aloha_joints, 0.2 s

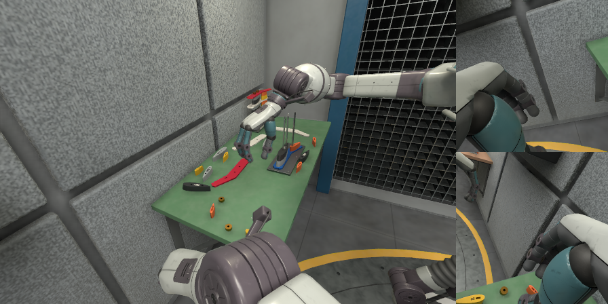R joints 101 48 -68 119 66 -64 41, 685 -42 1085, 2 19 -98, 84 53 12, 34, tips 21 31 153, 34 85 155, 9 85 154. L joints 106 71 -86 110 67 -49 50, 737 332 990, 2 -24 -97, -100 1 -2, 45, tips 21 -25 153, 33 -91 154, 9 -90 154. Torso joints 456. Base. Camera 587 525 1422, 28 -83 -49, -96 -28 -8
[1.853, 1.248, -1.504, 1.922, 1.177, -0.862, 0.873, 0.38, 0.021, -0.025, 0.153, 0.033, -0.091, 0.154, 0.009, -0.090, 0.154, 1.760, 0.846, -1.194, 2.077, 1.149, -1.114, 0.710, 0.29, 0.021, 0.031, 0.153, 0.034, 0.085, 0.155, 0.009, 0.085, 0.154, 0.456, 0.000, 0.000, 0.000]

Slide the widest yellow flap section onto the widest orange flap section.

[1.853, 1.248, -1.504, 1.921, 1.178, -0.861, 0.872, 0.38, 0.021, -0.025, 0.153, 0.033, -0.091, 0.154, 0.009, -0.090, 0.154, 1.740, 0.822, -1.183, 1.989, 1.398, -1.034, 0.337, 0.29, 0.021, 0.030, 0.153, 0.034, 0.085, 0.155, 0.009, 0.086, 0.154, 0.455, 0.000, 0.000, 0.000]
